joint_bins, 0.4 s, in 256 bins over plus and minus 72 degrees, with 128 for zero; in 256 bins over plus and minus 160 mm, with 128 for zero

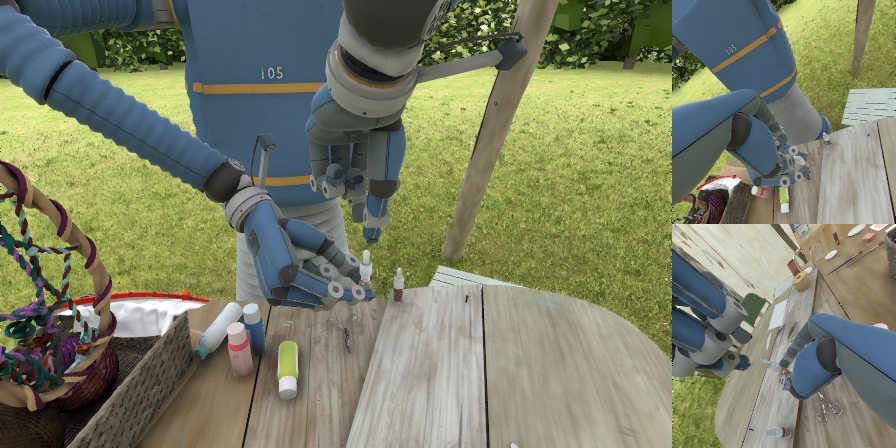R joints 88 14 46 108 -16 47 28, 585 176 124, 3 91 -40, 95 -15 -28, 0, tips 18 60 195, 32 97 200, 11 72 102, -18 68 91. L joints 108 20 50 75 149 89 51, 592 179 249, -4 3 -100, 96 26 -3, 15, tips 26 -46 198, 29 -104 200, 11 -70 120, -19 -65 107. Torso joints 320. Camera 1086 128 491, -89 2 -46, 3 100 -2

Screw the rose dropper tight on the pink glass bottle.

128 128 128 128 128 128 128 0 128 128 128 128 128 128 128 128 128 128 128 128 124 150 136 147 122 93 177 25 128 128 128 128 128 128 128 128 128 128 128 128 128
